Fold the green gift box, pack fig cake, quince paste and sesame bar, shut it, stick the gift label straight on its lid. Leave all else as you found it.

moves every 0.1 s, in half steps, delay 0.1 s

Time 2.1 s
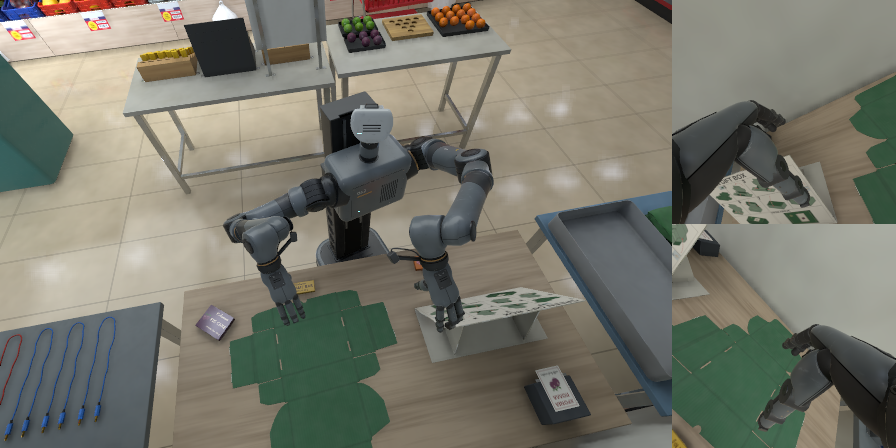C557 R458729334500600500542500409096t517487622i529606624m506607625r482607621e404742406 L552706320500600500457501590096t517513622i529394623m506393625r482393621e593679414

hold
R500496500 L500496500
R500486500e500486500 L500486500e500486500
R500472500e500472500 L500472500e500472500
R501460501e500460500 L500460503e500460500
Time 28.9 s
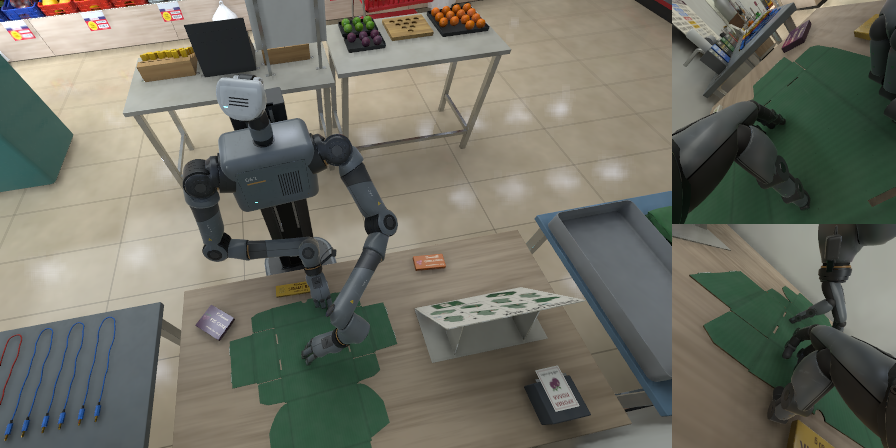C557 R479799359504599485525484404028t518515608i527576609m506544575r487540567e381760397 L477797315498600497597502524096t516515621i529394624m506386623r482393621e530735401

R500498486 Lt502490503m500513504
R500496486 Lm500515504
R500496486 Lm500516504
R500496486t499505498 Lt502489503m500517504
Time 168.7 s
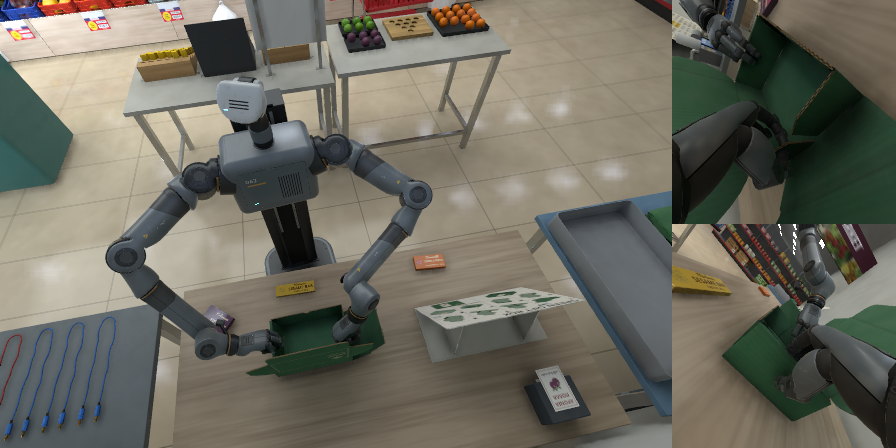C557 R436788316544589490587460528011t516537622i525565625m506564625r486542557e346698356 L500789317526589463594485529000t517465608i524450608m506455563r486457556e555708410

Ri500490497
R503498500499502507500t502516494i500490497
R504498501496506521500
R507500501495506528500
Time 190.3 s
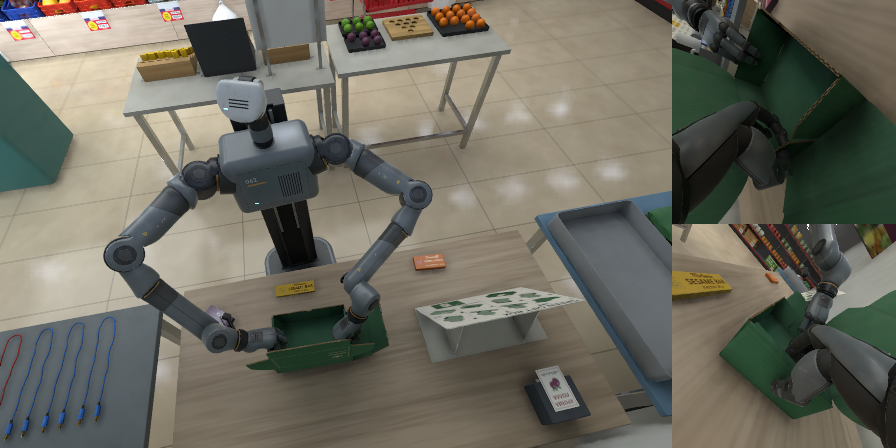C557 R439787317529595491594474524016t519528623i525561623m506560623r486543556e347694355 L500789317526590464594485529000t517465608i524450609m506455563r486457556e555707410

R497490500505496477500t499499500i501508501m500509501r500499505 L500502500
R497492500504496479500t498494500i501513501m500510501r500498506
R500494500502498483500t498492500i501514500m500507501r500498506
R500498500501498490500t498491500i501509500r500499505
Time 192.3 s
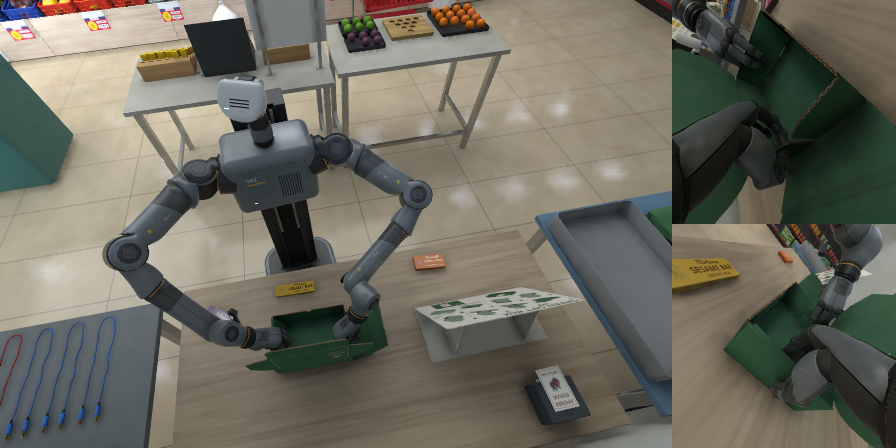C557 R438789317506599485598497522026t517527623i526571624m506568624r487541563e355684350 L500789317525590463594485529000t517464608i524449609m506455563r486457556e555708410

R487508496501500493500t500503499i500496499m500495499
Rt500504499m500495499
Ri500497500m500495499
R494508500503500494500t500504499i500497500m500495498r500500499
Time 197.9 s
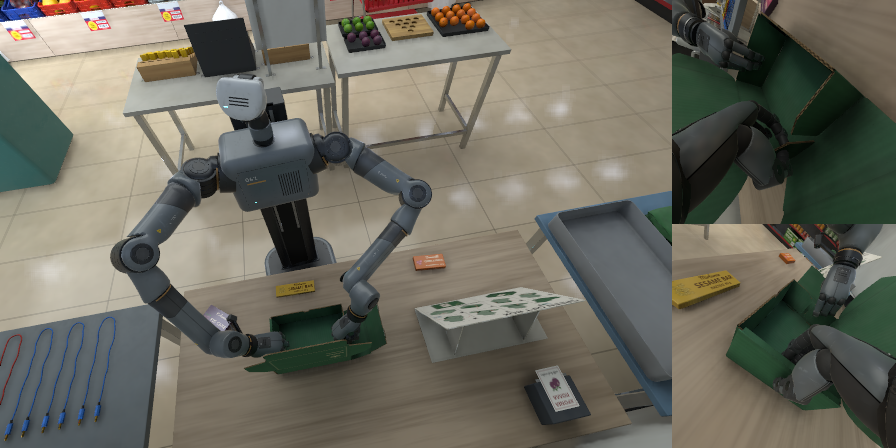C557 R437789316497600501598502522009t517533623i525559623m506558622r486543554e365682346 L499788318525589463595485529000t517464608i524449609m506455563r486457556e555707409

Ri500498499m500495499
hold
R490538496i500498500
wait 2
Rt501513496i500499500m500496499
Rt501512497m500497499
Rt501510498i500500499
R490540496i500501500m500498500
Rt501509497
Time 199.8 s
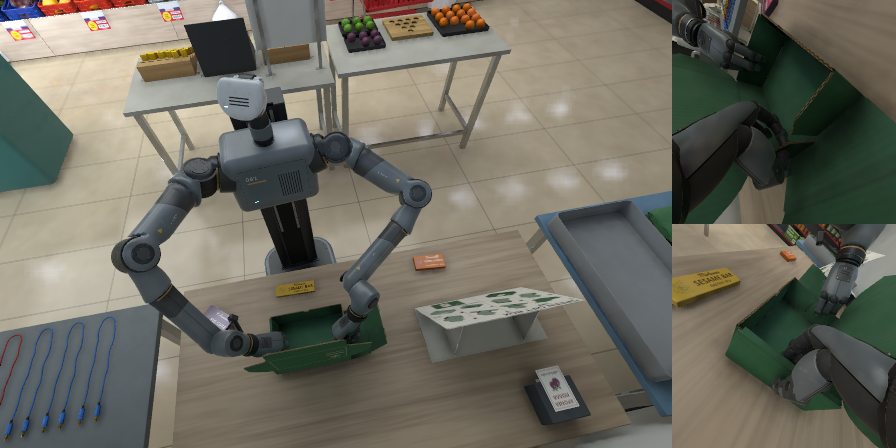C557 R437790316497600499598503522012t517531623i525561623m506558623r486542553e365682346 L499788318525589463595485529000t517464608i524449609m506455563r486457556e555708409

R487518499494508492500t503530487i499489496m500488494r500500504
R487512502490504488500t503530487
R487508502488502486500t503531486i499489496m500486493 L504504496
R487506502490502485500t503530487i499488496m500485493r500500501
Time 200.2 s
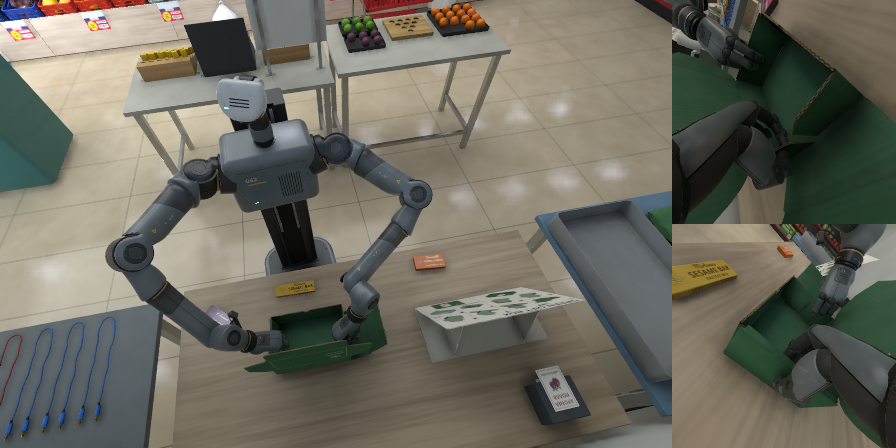C557 R437790316501600491598501519009t518534622i525559623m506559624r486543556e359683348 L499789318525590463595485529000t517464608i524449609m506455563r486457556e555707410

R489504500495500479500m500484492r500499500 Lt507478485
R490504499502498474500i499487495
R489504497506498470500
R489504497508498466500
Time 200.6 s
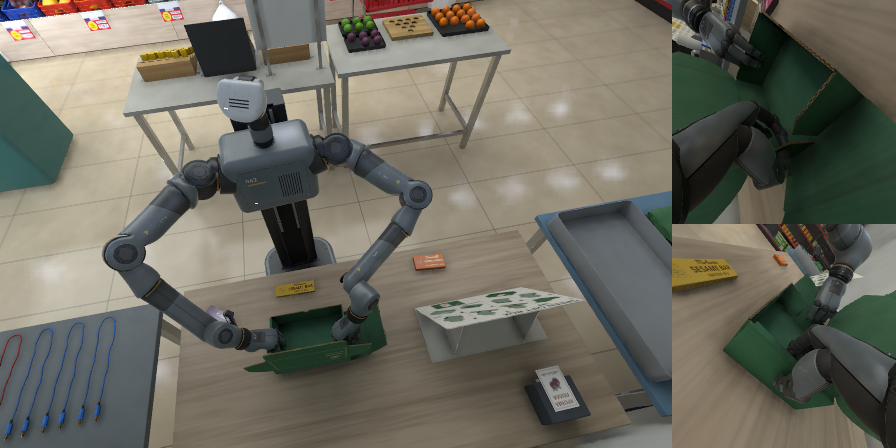C557 R436789316514598486597489521007t517535622i525559623m506558624r486544557e350689353 L499789317525590463595485529000t517464608i524449609m506455563r486457556e555707410

R487504496508498466500
R487504496509498464500
R490504496506498467500
R490504496506498473500
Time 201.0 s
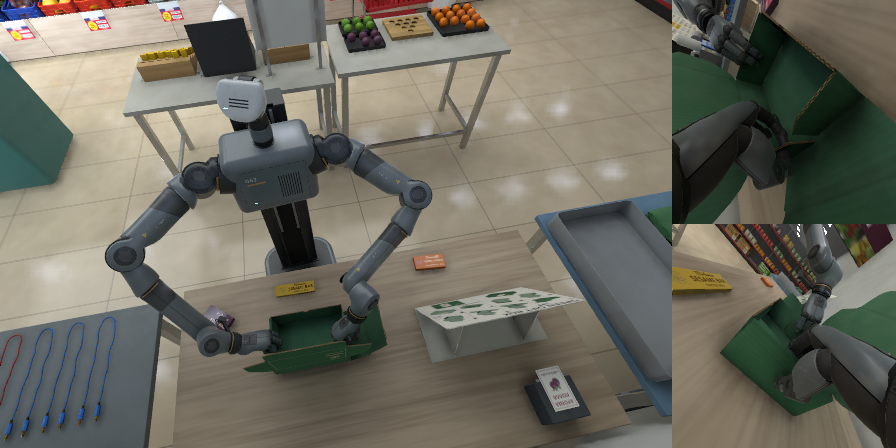C557 R436789316536593491591466523007t517535622i525559623m506558624r486544558e344700358 L499789317525590463595485529000t517464608i524449609m506455563r486457556e555707409

R493504496505500483500
hold
hold
Rt504526488m500484491
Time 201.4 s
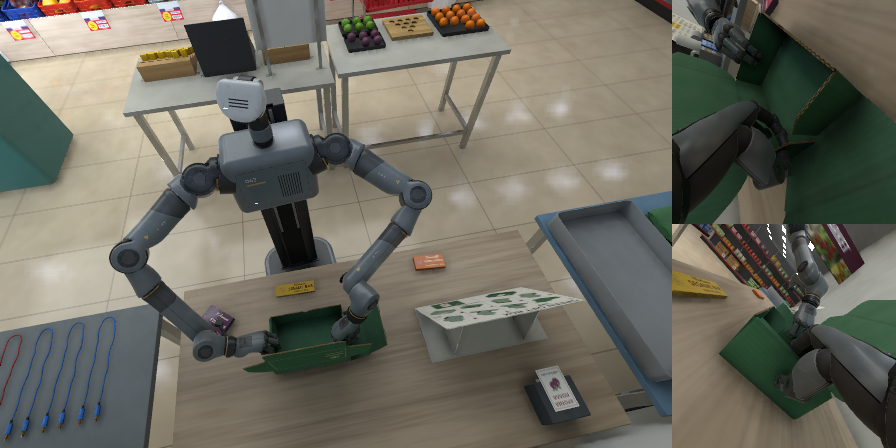C557 R435789316547588493586455524005t517537622i525559623m506558625r486543559e343705360 L499788317525590463595485529000t517464608i524449609m506455563r486457556e555707409

R497502500 L507504498
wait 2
R500502500500502511500
R504502501498504526500
R506504503497506533500
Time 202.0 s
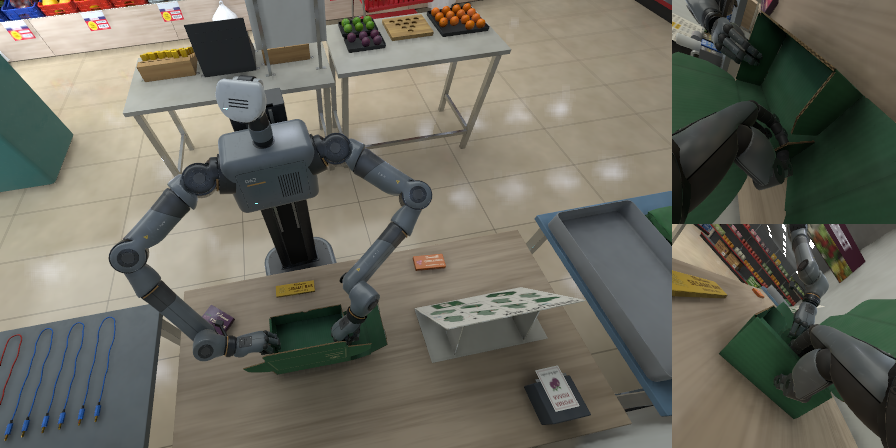C557 R435789316544589493588459523005t517537622i525559623m506559625r486543558e343703359 L499788317525590463595485529000t517464608i524449609m506455563r486457556e555707409

R506506503498506534500
R506508503498506534500t504524489m500483490
R507510501498506534500
R507510501498506534500t504526488i499485494m500480489 L504504498
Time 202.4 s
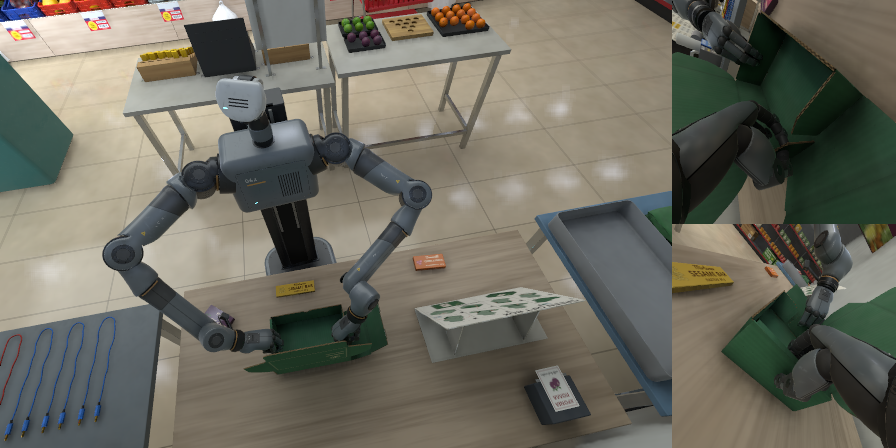C557 R436789316521597486596482520003t517538622i525559623m506558624r486542555e346694355 L499789318525590463595485529000t517464608i524449609m506455563r486457556e555707410

R504510501498504531500
R503510500499502518500
R500510500500502508500t505528487i499487495m500482491
hold
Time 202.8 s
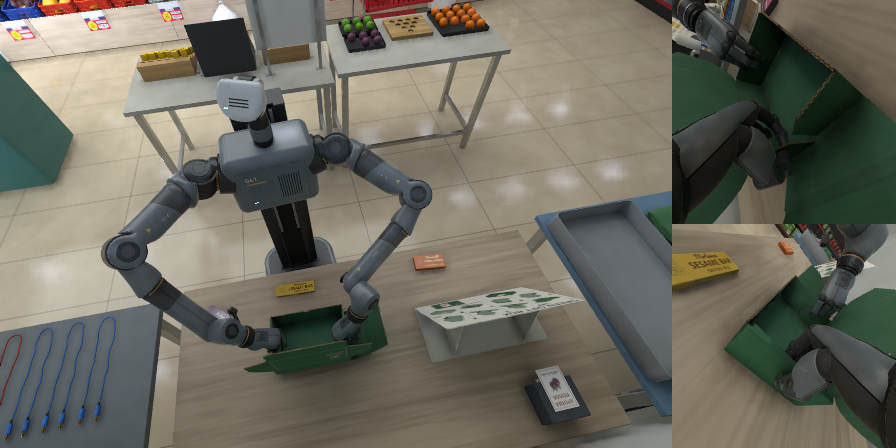C557 R436789316501599483598502518003t517537622i524557622m506556623r486543557e355683350 L499789318525590463595485529000t517464608i524449609m506455563r486457556e555707410

hold
hold
R496514499 L503504497
R496516499
R496518499
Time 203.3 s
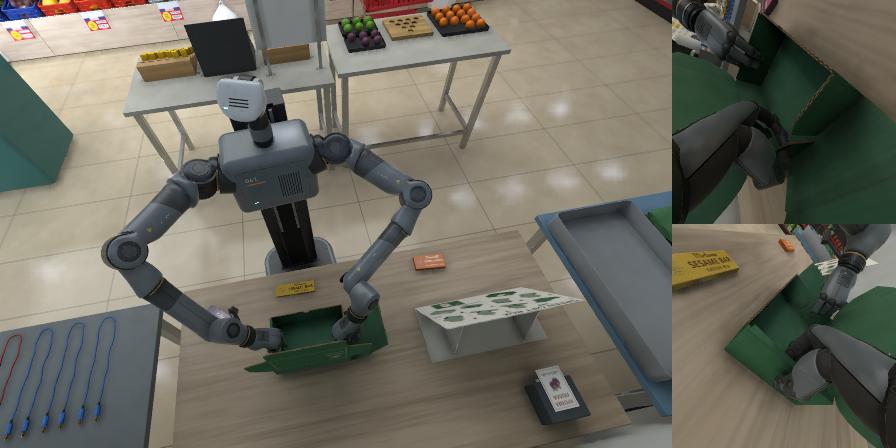C557 R436789316500599483598503517003t517537622i524557623m506557624r486543557e356682350 L499789318525590463595485529000t517464608i524449609m506455563r486457556e555707410

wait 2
Lt503488494i499509495
R497520497 L504500498t500499500i500501500
R497522497 L506484497t500501500i500499500
Rt504530486m500485493 L508464497501500501500t500500499i500500499
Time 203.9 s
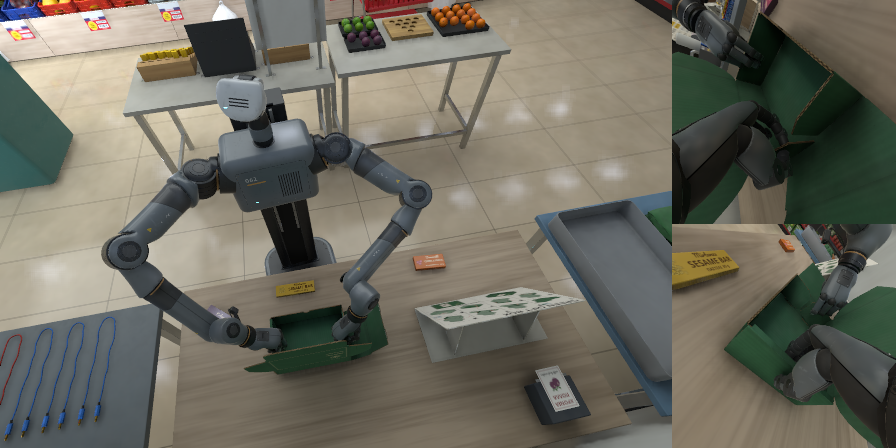C557 R436789316500599483598503517003t517537622i524556623m506556623r486543557e356683350 L500788318526589464594485529000t517465609i524448610m506455563r486457556e555707410

L517436500507502510500t500501500i500501499
L526416502515504519500t500502500i500500499
L537412510518506525500t500507500i501492499m500501503r500501502
L541418520519508529500t500511500i501486500m500501507r500501505
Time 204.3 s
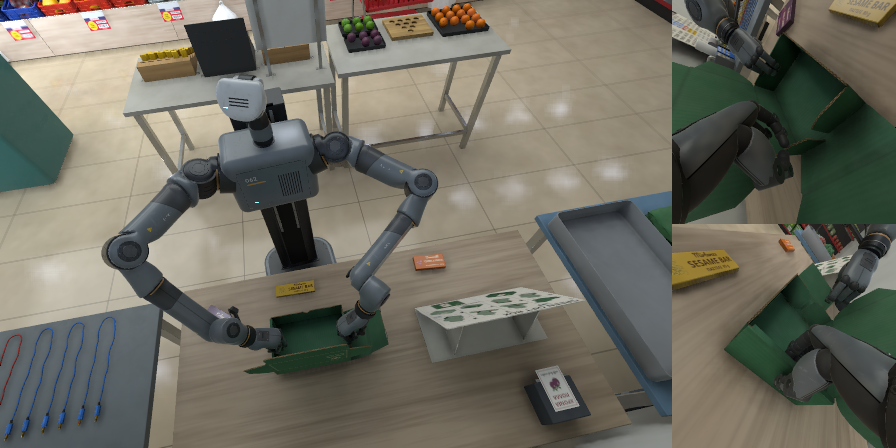C557 R436789316500599483598503517003t517537622i524556623m506556624r486543557e356683350 L504774319517594469596492526000t517467608i524447609m506455563r486457556e558698412

L552426527519508529500t500514501i501483500m500501508r500501505
L559438534519508529500t501514503i502483500m500500506r500501505
L567452537520508528500t500516509i501483506m500500505r500501505
L576464534520508528500t500516513i501483514r500501504
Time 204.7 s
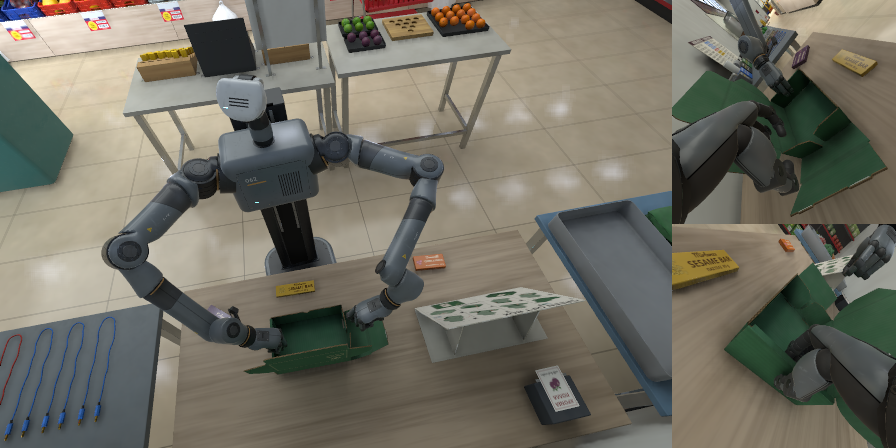C557 R436789316500599483598503517003t517537622i524556623m506556624r486543557e356683350 L515759328495598481597509521026t517483610i526425610m506457572r487459563e562692420

L584484531519508529500t500514511i501487513r500501503
L583502526518506528500t500507506i500494507
L554508513512504517500
Li500500501
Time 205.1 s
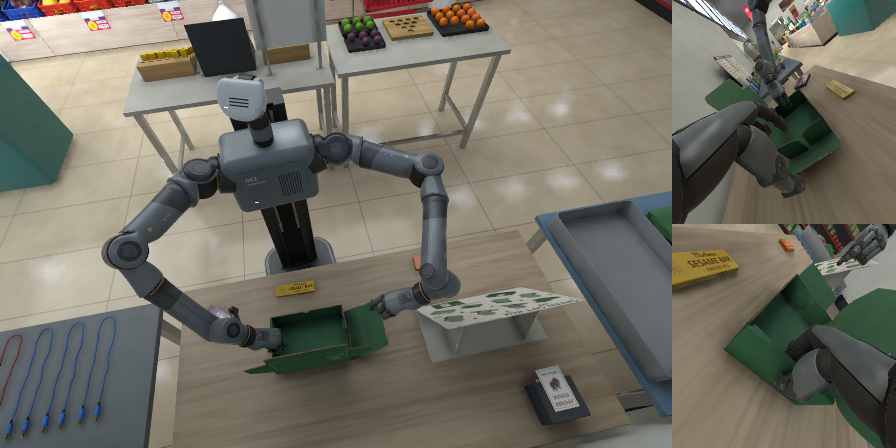C557 R436789316500599483598503517003t517537622i524556623m506556624r486543557e356683350 L531756335476597494595525519049t517499623i528410624m506457574r487460566e563694424

L500502494t500499500
L498500496
hold
Lm500500501
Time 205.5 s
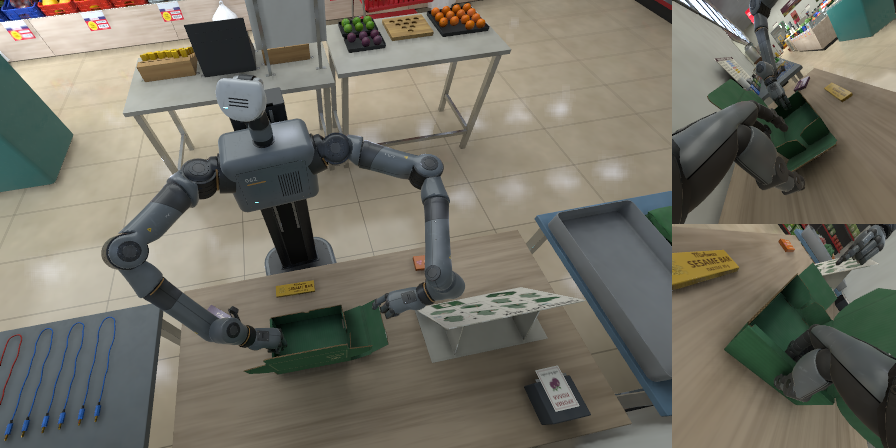C557 R436789316500599483598503517003t517537622i524556623m506556624r486543557e356683350 L532756336475597495595525518048t517498624i528409625m506457574r487460567e563695423

Lt500503500i500496500m500499510
Lt500509500i501492500m500487532
Lt500513499i501487499m500458546
Lt500511498i501492499m500446535
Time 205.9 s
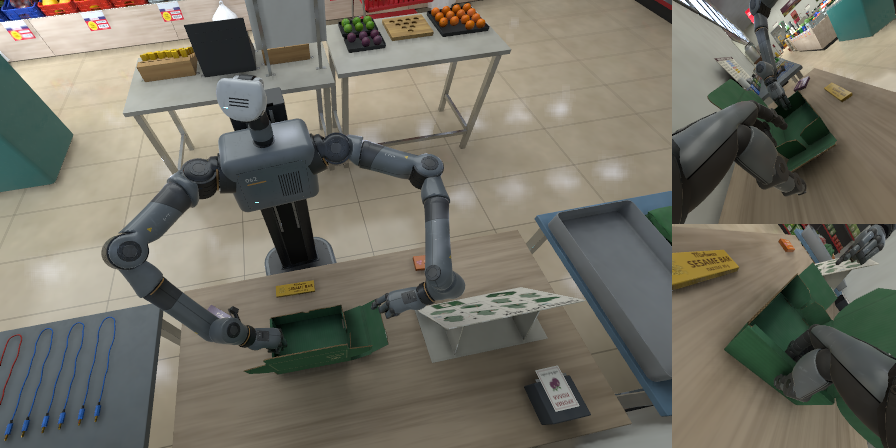C557 R436789316500599483598503517003t517537622i524556623m506556624r486543557e356683350 L532756336475597495595525518061t517504624i528403625m506451599r487460567e563695423

Li501494498m500453515
Li500497499m500474502
hold
hold
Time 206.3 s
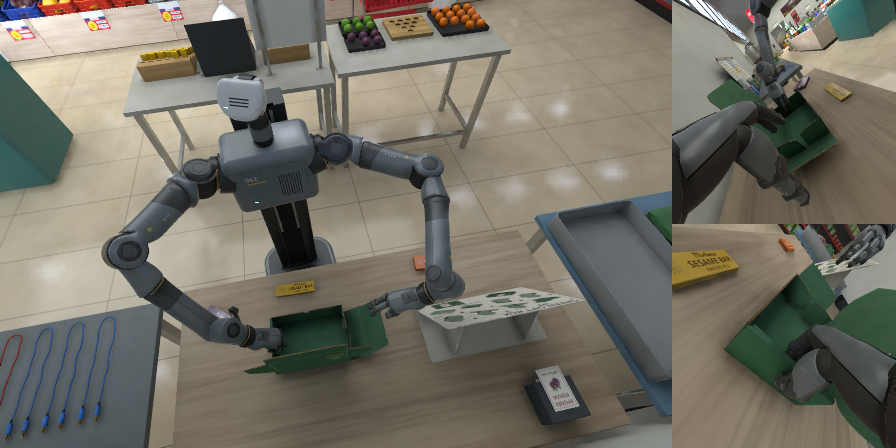C557 R436789316500599483598503517003t517537622i524556623m506556624r486543557e356683350 L532756336475597495595525518096t517512622i529394623m506395625r487460567e563695423

hold
Lm500499500
hold
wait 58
R497508497
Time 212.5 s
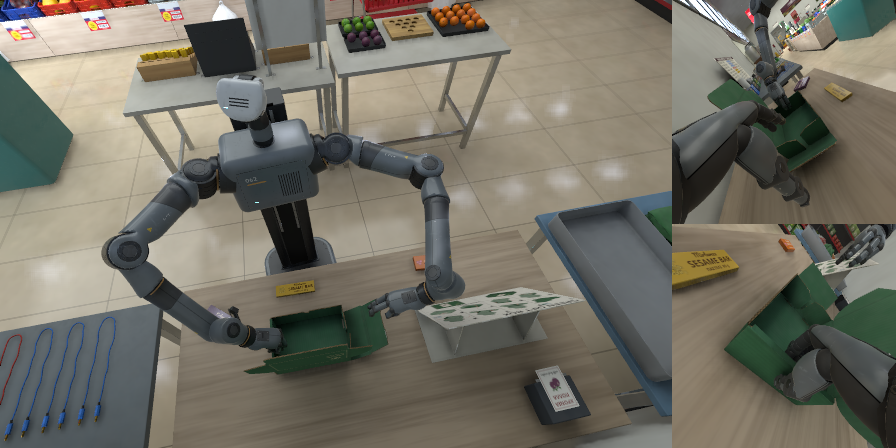C557 R436789316500599483598503517003t517537622i524556623m506556624r486543557e356683350 L532756336475597495595525518096t517513622i529394623m506393625r487460567e563695423

R497498497
R493498496
R489498497501498499500
R484498499501496499500
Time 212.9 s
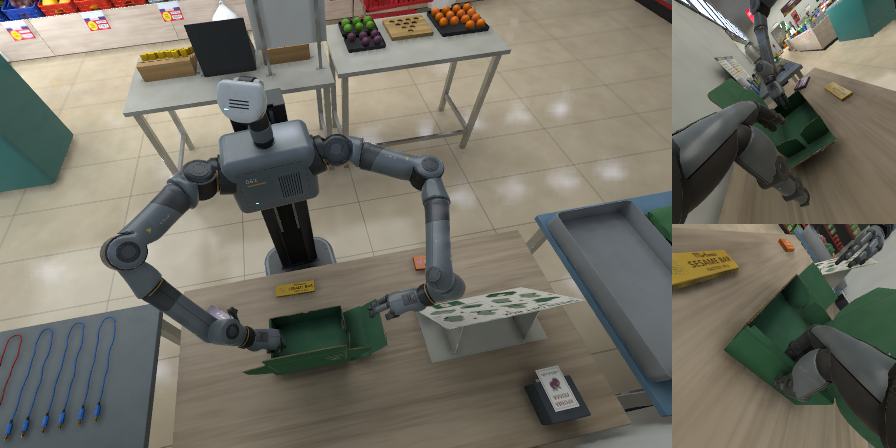C557 R435789315500599484598503517003t517537622i524557623m506557624r486543557e356682350 L532757335475597496595525518096t517513622i529394623m506393625r487460567e563695423

R482498499500494500500 L499500501
R479500496500494500500
R479502496500494500500
R477500498500494500500
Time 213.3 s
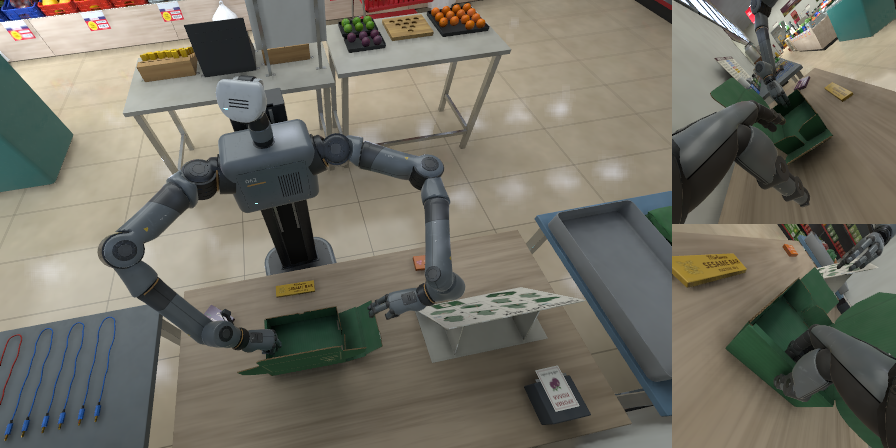C557 R431789315501599484598502521003t517537622i524557623m506556624r486543557e353682351 L532756335475597495595525518096t517513622i529394623m506393625r487460567e563695423

R479500496500494500500 L501500501
R483500498500496500500
R489500497500496500500
hold
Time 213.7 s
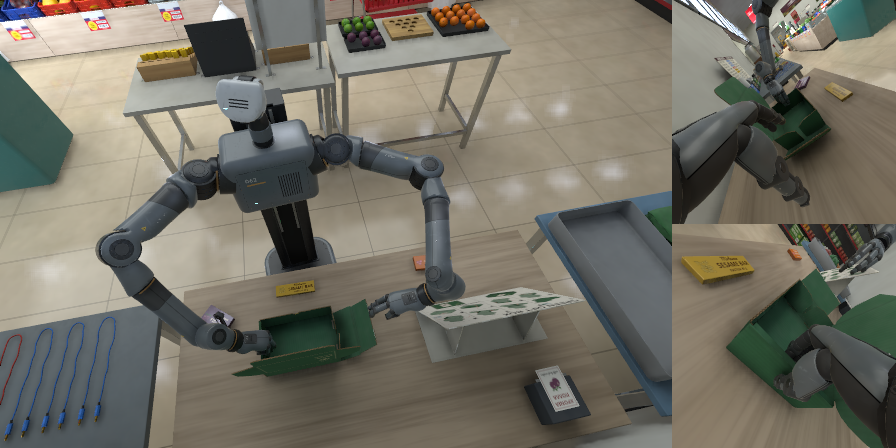C557 R427789314502599484597502525003t517537622i524557623m506556624r486543557e351682352 L532756335475597495595525518096t517513622i529394623m506393625r487460567e563695423

R499500499
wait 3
R500504500
R500510500
R499514499
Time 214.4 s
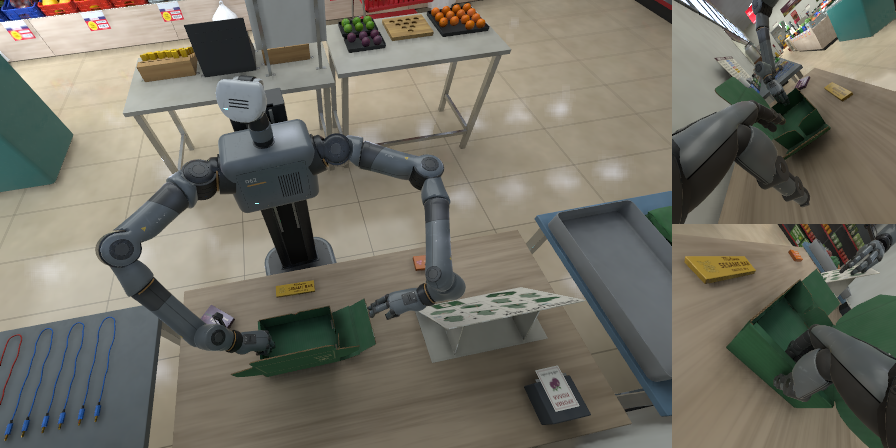C557 R426789314502599484597502526003t517537622i524557623m506556624r486543557e351683352 L532756335475597495595525518096t517513622i529394623m506393625r487460567e563695423

R499518499500500503500
hold
hold
hold
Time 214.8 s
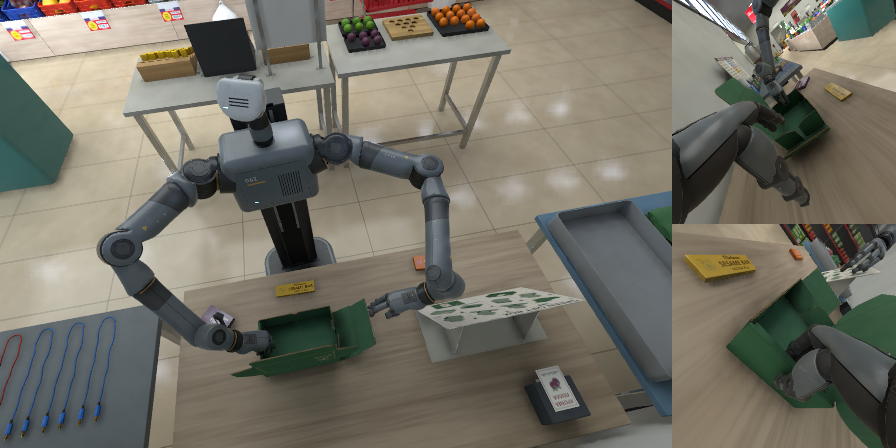C557 R427789314502599484597503526003t517537622i524557623m506556624r486543557e351683352 L532756336475597495595525518096t517513622i529394623m506393625r487460567e563695423

R497520497
hold
hold
hold
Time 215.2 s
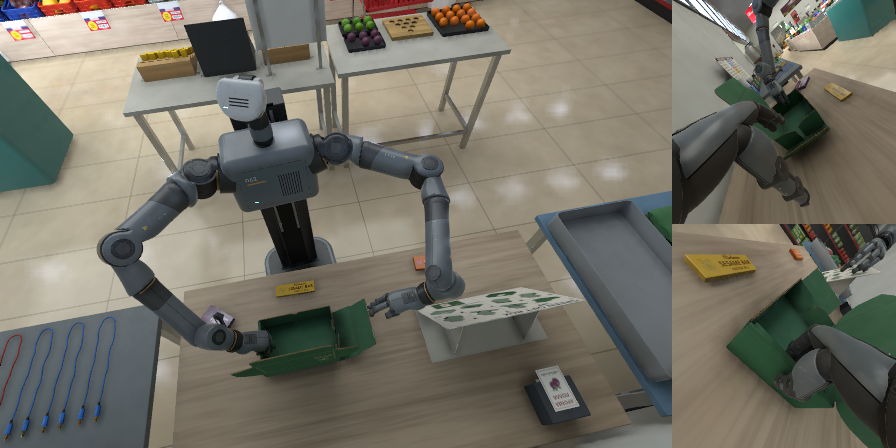C557 R427789314502599484597503526003t517537622i524557623m506556624r486543557e352683352 L532756336475597495595525518096t517513622i529394623m506393625r487460567e563695423

R497522497
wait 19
L511528503496500499500t500490502i499509502m500505500e503498511
L523552511491498495500m500511500
L524564512489498495500t500492501i499507501
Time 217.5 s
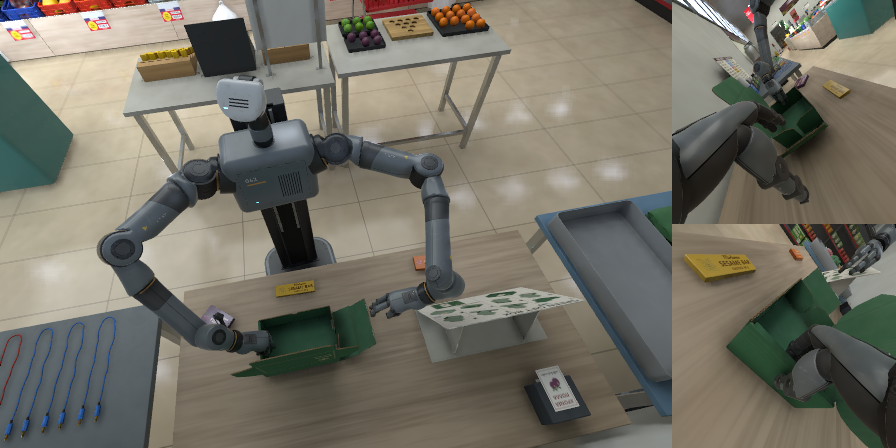C557 R427789314502599484597502526003t517537622i524557623m506556624r486543557e352683352 L534760337476597493595525518093t517507623i529399625m506396625r487460567e563695424

L520566508487498493500i500504500m500504500
L510566504487498493500t500498501i500500499
L503568503487498493500t500489501i500504501m500505500r500499498
L496568502489498495500t500498500i500499500m500501500r500499500
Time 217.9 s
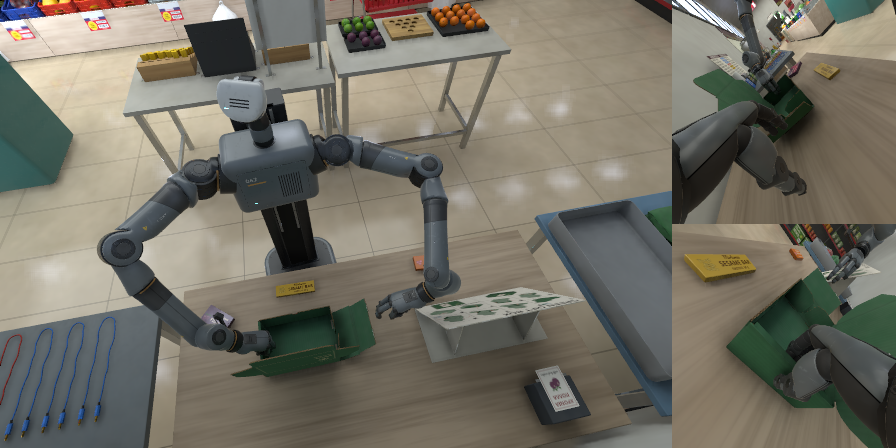C557 R427789314502599484597503526003t517537622i524557623m506556624r486543557e351683352 L537774339481597483596522517081t517501624i528404625m506403625r487460566e564699428

L489560497489498495500t500493500i500503501m500503500r500500499e497518503
L473516491493500496500t500506499i500499499m500499500r500500501
L454470487
L444450483497502509500r500500501
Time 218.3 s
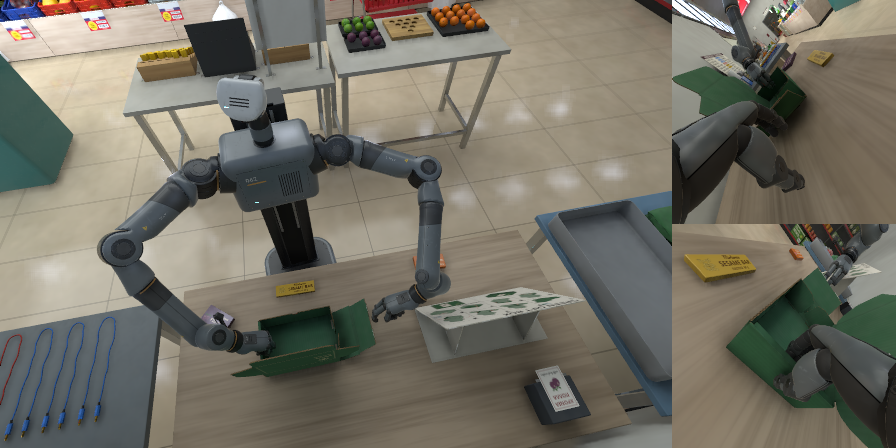C557 R427789314502599484597503526003t517537623i524557623m506556624r486543557e352683352 L533781338484596476597520516076t517498624i528406625m506406625r487459566e564702429

L439456480498504520500
L430468478496506530500
L419480475492508537500i500501500
L413492472491510541500t500496501i500503501m500502500
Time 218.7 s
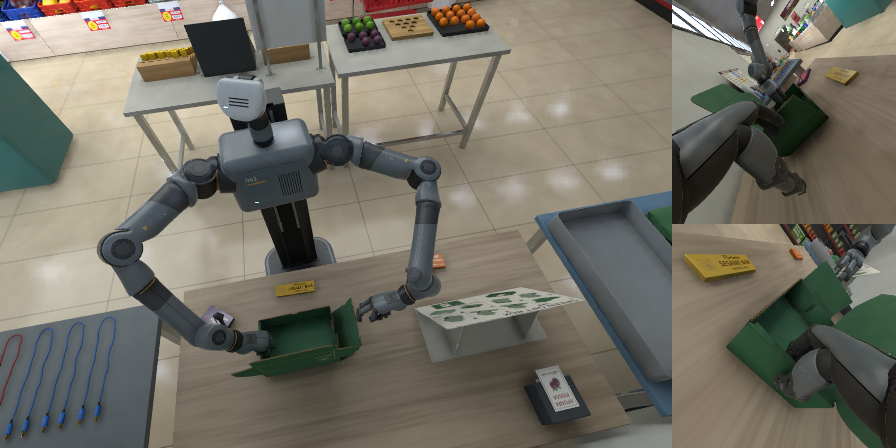C557 R427789314502599484597503526003t517537623i524557623m506556624r486543557e352683352 L518771335468591474592536512080t517502624i528405625m506405625r487459567e563702428

L414502471491510544500t500490501i500505501m500504500r500500497e464592480
L419514472491508544500t500482501i499509501m500508500e450610480
L429522479492508540500t501482500i499509500m500509499r500500497e443602482
L447520489494506527500t501475496i499513499m500513498r500500497e457568490
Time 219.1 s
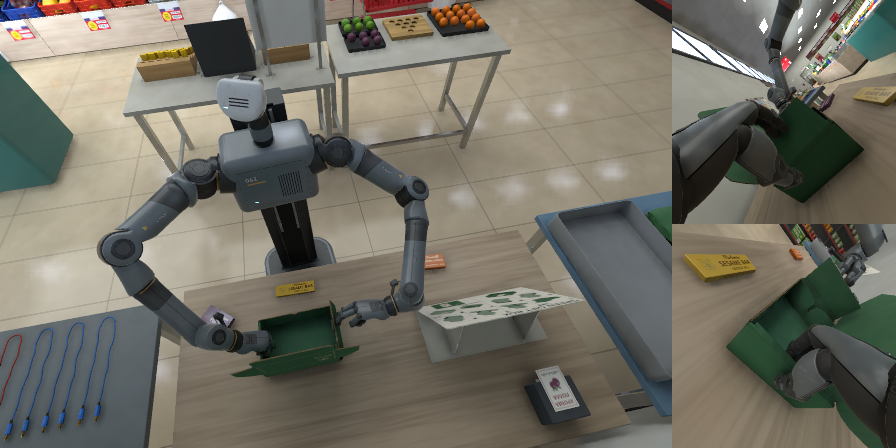C557 R427789314502599484597503526003t517537623i524557623m506556624r486543557e352683352 L499771330439574472577564502060t517488625i527413626m506412625r487459564e556721423

L465516499496502516500t501480496i499513499m500513498r500500497e473542502
L473514505499500510500t499515499i501495499m500496500r500500504e482528507
L475516506499502507500t499516502i500496500m500499502e487520505
L476516499500500497500t499518501i501490500m500493501
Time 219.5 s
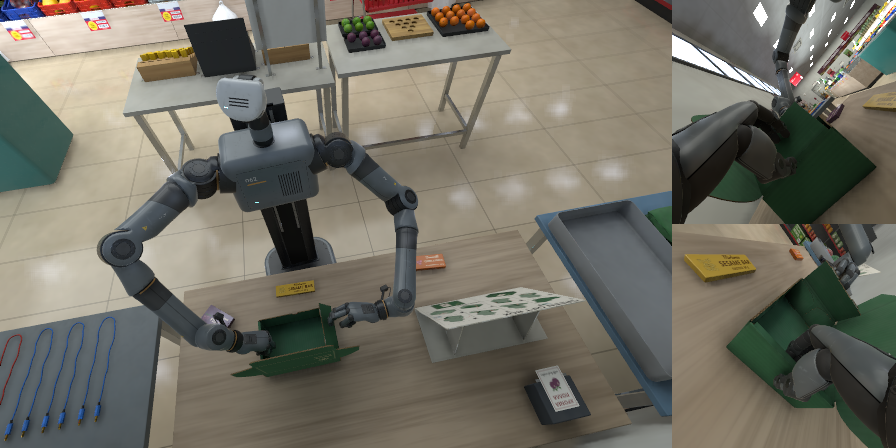C557 R427789314502599484597503526003t517537623i524557623m506556624r486543557e352683352 L491774331430565471568573499044t517480623i527420625m506419624r487460564e549732423

L479516493504496487500t500504500i500496500m500500501
L480516492507496479500t500503500i500495500m500499500
L483516492507496476500t500498500i500502500m500503500
L486516492506494473500t500495500i500502500m500502500
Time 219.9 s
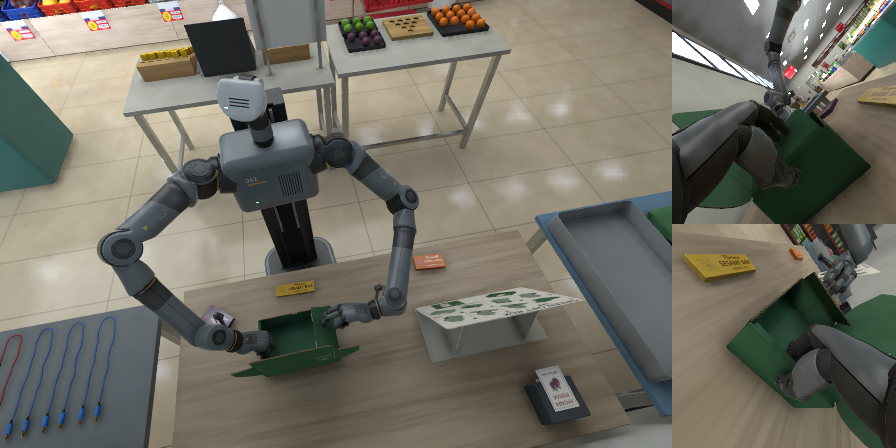C557 R427789314502599484597503526003t517537623i524557623m506556624r486543557e352683352 L487777331437573472575566502056t517489624i527415625m506417625r487459567e549731423

L487516490505492472500t501488499i500506500m500504499r500500498
L493516490506494473500t501479497i499511500m500508498r500500497
L494514492505496477500t502477495i499514499m500511497r500500497
L496514493505496480500r500500497
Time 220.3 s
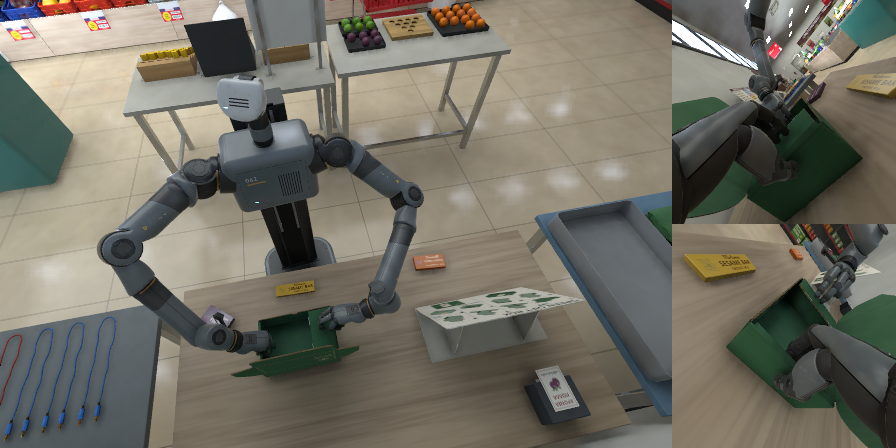C557 R427789314502599483597503526003t517537623i524557623m506556624r486543557e352683352 L485780330454584473586550508037t517476623i527420625m506424623r487459564e553726422

L494514494504496482500t501488498i499510499m500505500r500500497e510472487
L491514495504496482500t500496500i500504500m500500502
L491514495505496480500t500502501i500499500m500497502
L491518495507496479500m500497501r500500501
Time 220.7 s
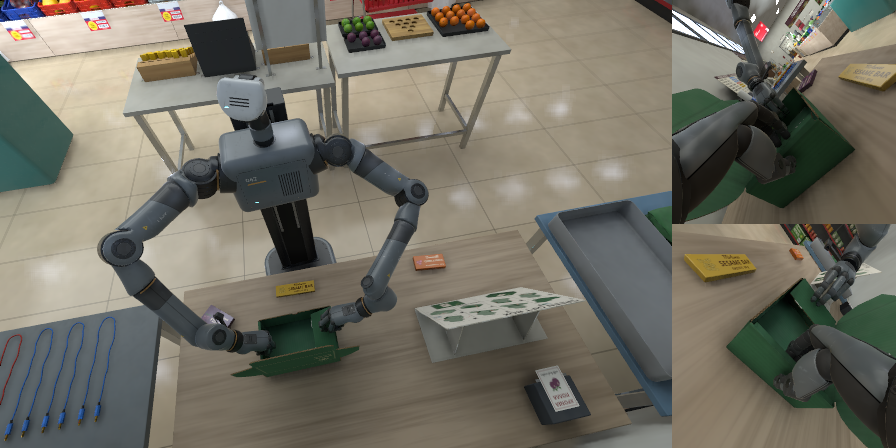C557 R427789314502599483597503526003t517537623i524557623m506556624r486543557e352683352 L485781330468591473592536512027t517472622i526427624m506429623r487459561e555720420

L493522493507496476500
L497520494507494476500t501496500i500503500m500503500r500500502
L500516494507494476500m500504499
L504514496505496477500
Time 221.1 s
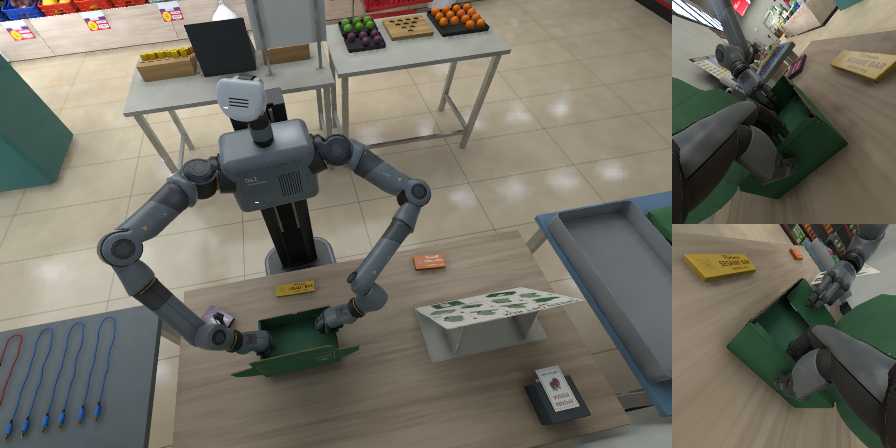C557 R427789314502599484597503526003t517537622i524557623m506556624r486543557e352683352 L485784329485596476597520516030t517474623i526425624m506428624r487459563e556714416

R497522497 L504514496504496479500t500497499i500502500m500503499
L504514496504496482500t500497499i500502500
L504512496504496484500i500502500m500502500
L506510497m500502500
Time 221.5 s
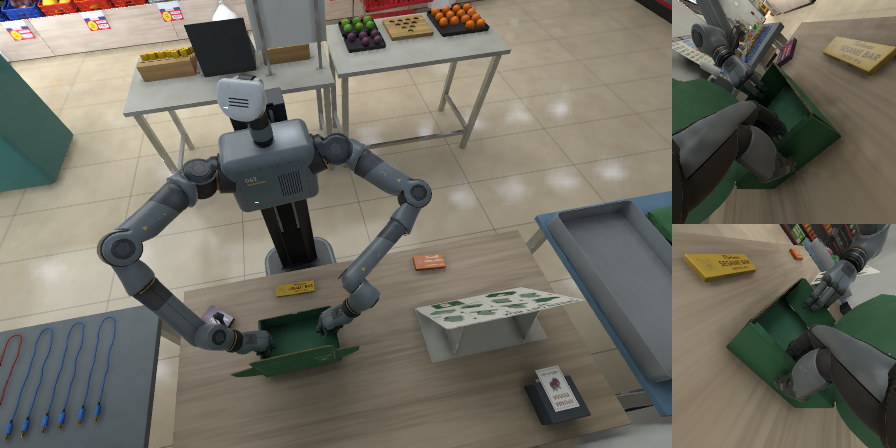C557 R427789314502599484597503526003t517537622i524557623m506556624r486543557e352683352 L486786329500598479598504520025t517470622i526428624m506430623r487459563e555711412

L508506497501500499500t500498500i500503500m500501501
L511506497502502504500
L511506497500500506500m500502500
Lt500498500i500504499
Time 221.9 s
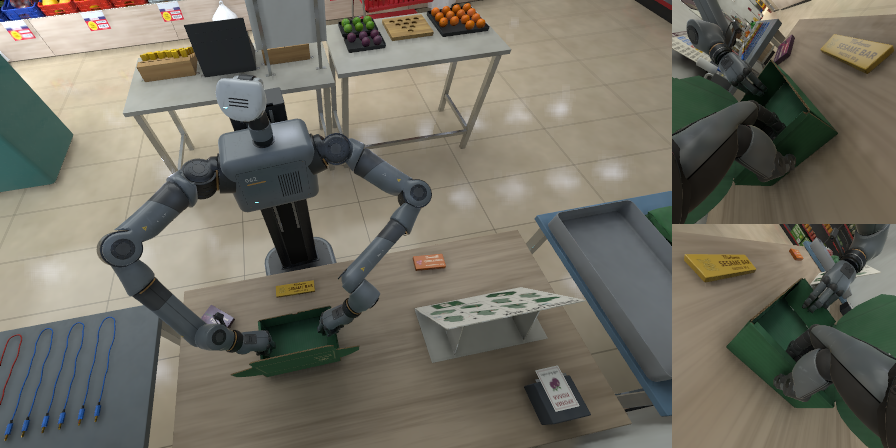C557 R427789314502599484597503526003t517537622i524557623m506556624r486543557e352683352 L487787329500598479598504520023t518468622i526428625m506430624r487459563e555711412

Lt500497500i500505499m500504499
L501502496t500496499r500500499
Lt500496499i500506499m500505499
Lt500496499m500505499
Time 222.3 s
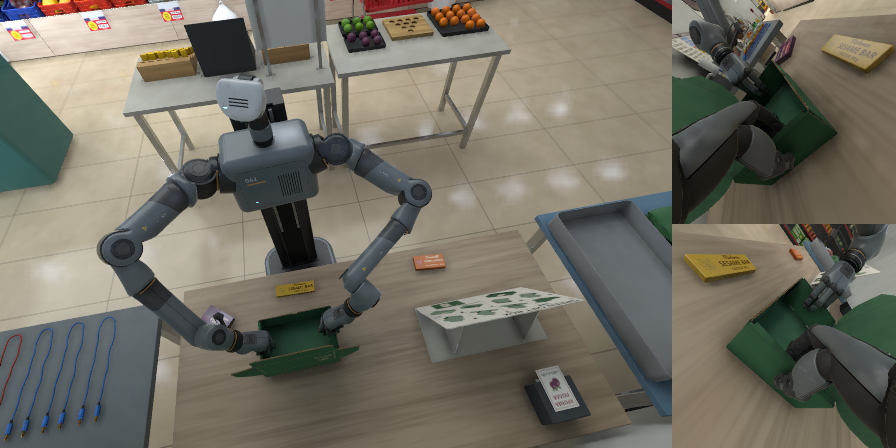C557 R427789314502599484597503526003t517537622i524557623m506556624r486543557e352683352 L487787329499598479598505520018t518465622i526430624m506431624r487459563e556711413

Lt500496499i500506499m500506499
Lt500495499i499506499
Lt501494498i499507498m500507498r500500499
Lt501493498i499508499m500507498
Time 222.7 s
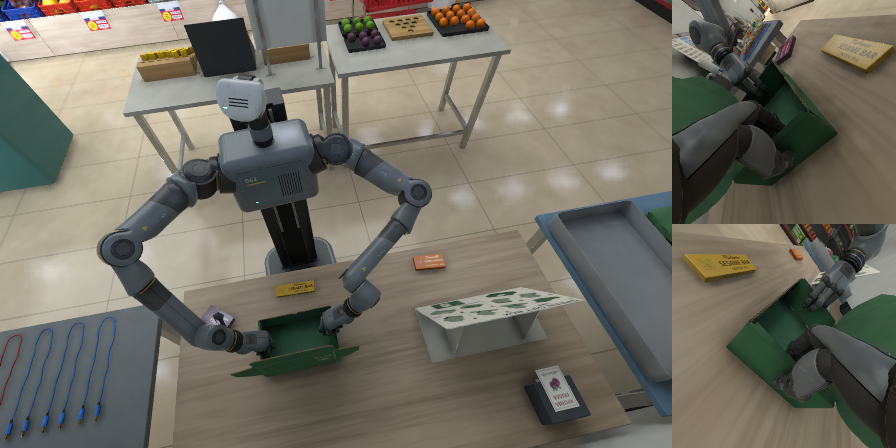C557 R427789314502599484597503526003t517537622i524557623m506556624r486543557e352683352 L487787329499598479598505520014t517463621i525432624m506433624r487459562e555711413

Lt501492497i499508498m500508497r500499499
Lt501491497i499508498m500508497
Lt501489497i499509498m500509497
Lt501489496r500500499
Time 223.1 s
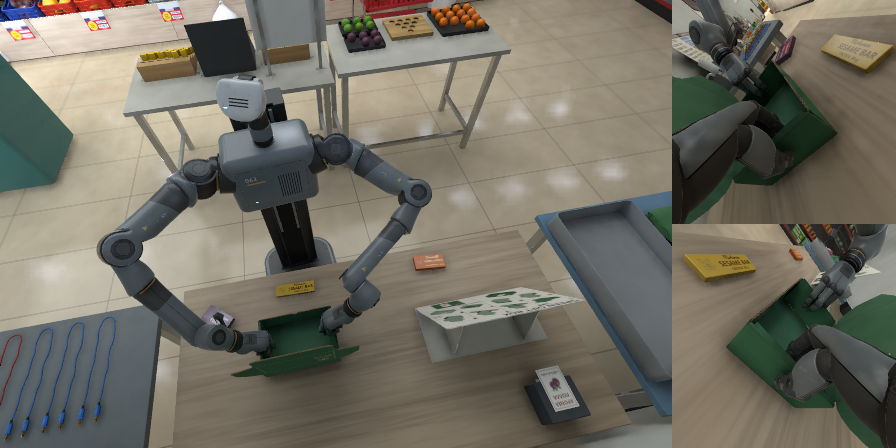C557 R427789314502599484597503526003t517537622i524557623m506556624r486543557e352683352 L487787329499598479598505520012t517462621i525433624m506434624r487458561e555711413

Lt502487496i499510498m500510497
Lt502486495i499511497m500511496
Lt502485495i499512497m500512496r500500499
Lt502484493i499512496
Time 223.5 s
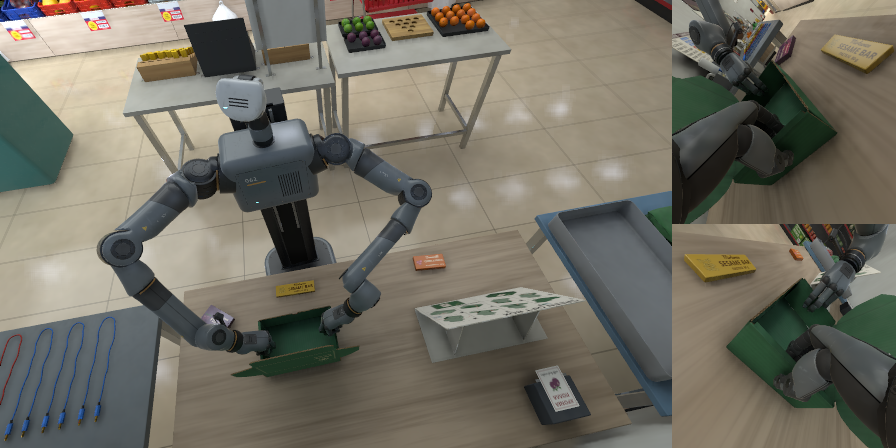C557 R427789314502599484597503526003t517537622i524557623m506556624r486543557e352683352 L487787330500598479598505520011t517461621i525434625m506434624r487459560e556711413

Lt502483493i499513496m500513495
hold
L504504496t503481492i499513496m500513494r500499499
L507506493500500497500
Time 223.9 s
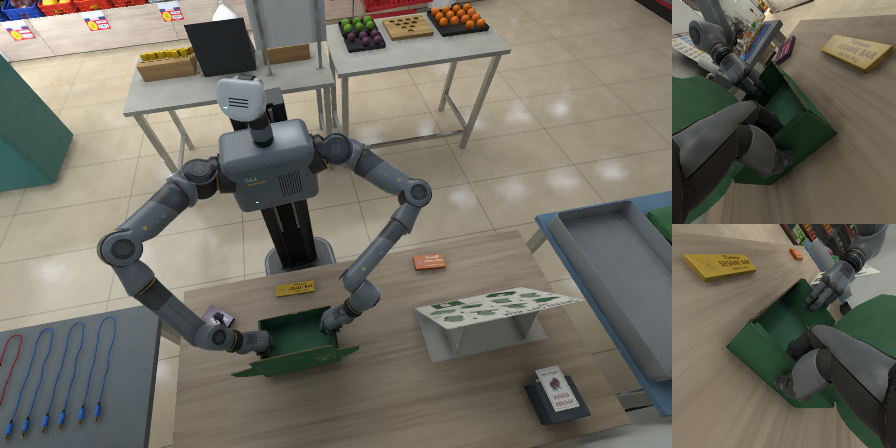C557 R427789314502599484597503526003t517537622i524557623m506556624r486543557e352683352 L487787330500598479598505520010t517461621i525434625m506435625r487458559e556711413

L510504493499502504500t503480491i499514495m500514494
L511502494498504517500
L513502495495506526500t503479490i499516495m500515493r500500499
L514498497494506530500
